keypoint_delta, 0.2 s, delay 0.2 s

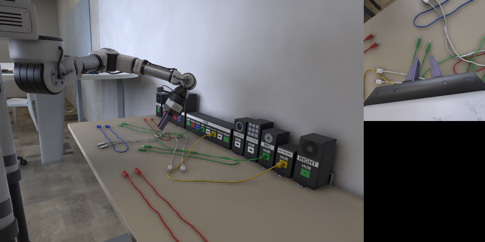R -79 277 954, -49 86 -13, -25 0 97, 25. Base. Camera 380, 1 25 97, 100 -4 0

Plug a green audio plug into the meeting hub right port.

R470530471478499548514499550 B500500500
